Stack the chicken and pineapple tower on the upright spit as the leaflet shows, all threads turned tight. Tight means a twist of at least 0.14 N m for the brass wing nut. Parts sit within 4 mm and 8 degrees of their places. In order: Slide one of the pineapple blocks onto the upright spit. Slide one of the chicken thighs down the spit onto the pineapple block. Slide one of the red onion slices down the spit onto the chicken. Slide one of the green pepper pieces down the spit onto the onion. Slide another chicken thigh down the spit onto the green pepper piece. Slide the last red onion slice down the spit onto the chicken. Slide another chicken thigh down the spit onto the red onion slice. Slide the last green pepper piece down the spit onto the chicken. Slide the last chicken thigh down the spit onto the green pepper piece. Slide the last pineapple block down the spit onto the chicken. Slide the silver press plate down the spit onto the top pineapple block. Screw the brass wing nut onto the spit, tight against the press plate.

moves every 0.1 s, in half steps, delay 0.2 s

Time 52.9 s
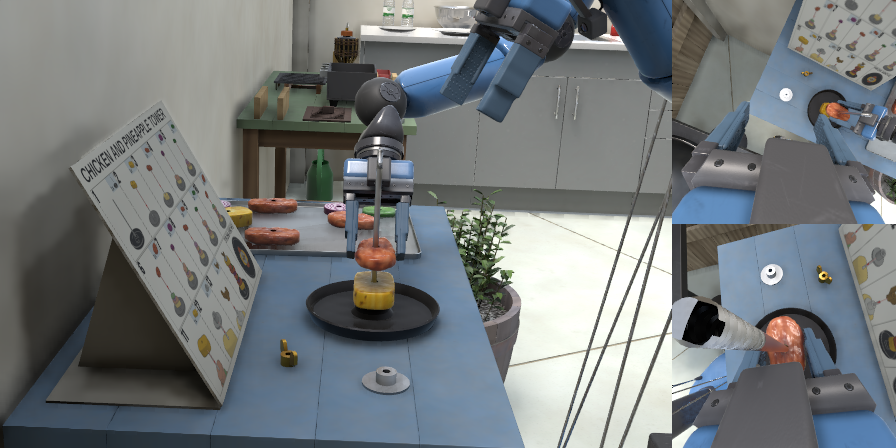C517 R517596523498577436400500503055e581521599 L536534476455588489476500597094e618533509

R500506500500498500516
hold
hold
hold
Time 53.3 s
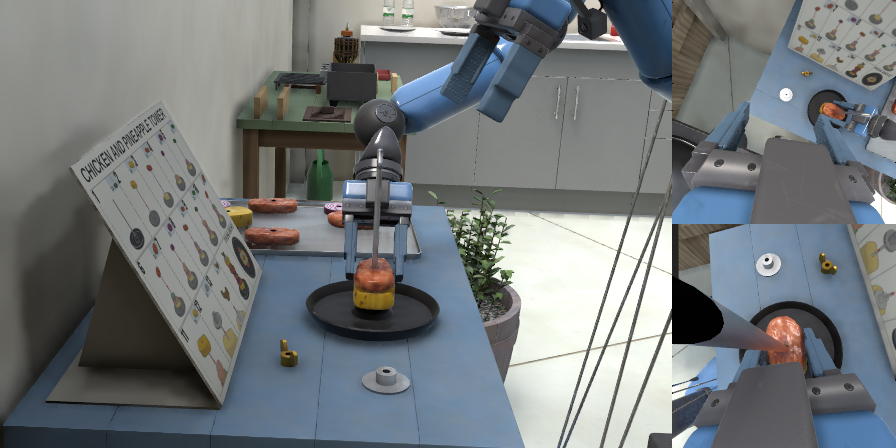C517 R517600523498576435400500503055e579520598 L537534476455588489476500597094e618533509

hold
hold
hold
hold
R501484511
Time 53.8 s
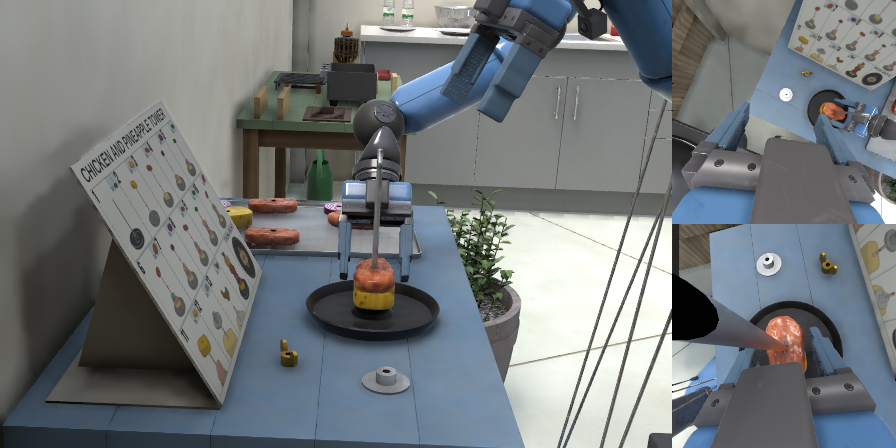C517 R517600523499577436400500503071e579520598 L536534476455589489476500597094e618533509

R501468527
R501462545500502500500
R499462560500504500500
R497472578500506500500
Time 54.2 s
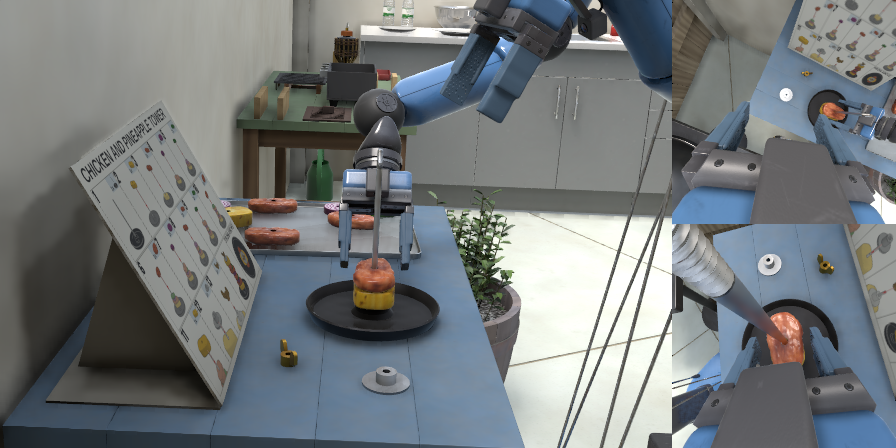C517 R517595528498577436400500503071e584524603 L536534475455589489476500597094e618533509

R491482594502508501500
R489492603503508500500
R489498603501508498495
R489502603500508500500
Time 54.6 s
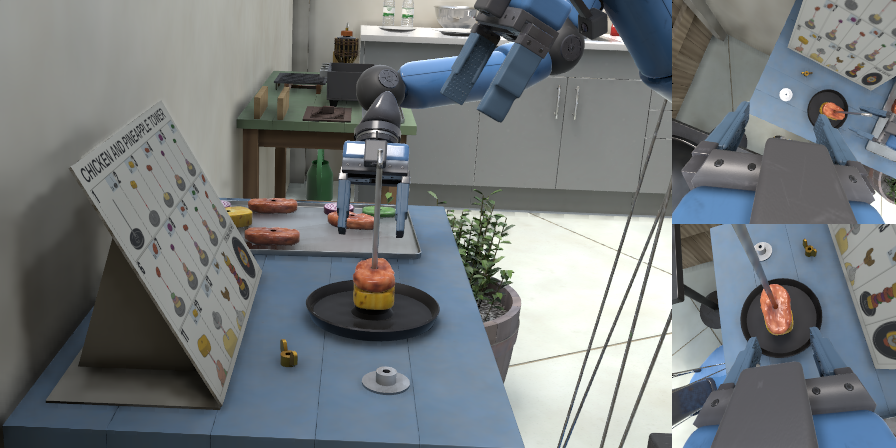C517 R515590548494577437400500509071e592530613 L537534476455588489476500597094e618533509

R489504603502508501500
R491506604503508500500
R491506604501508498500
R489506603503508500500
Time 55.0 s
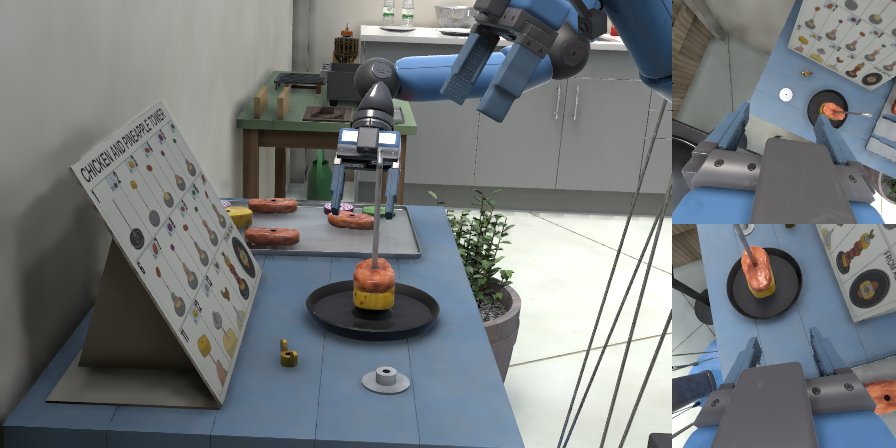C517 R513591571490578438401500515066e596532620 L536534476455588489476500597094e618533509

R489506603503508500500
R489508603503510500500
R489508603503510500500
R489508603503508500500
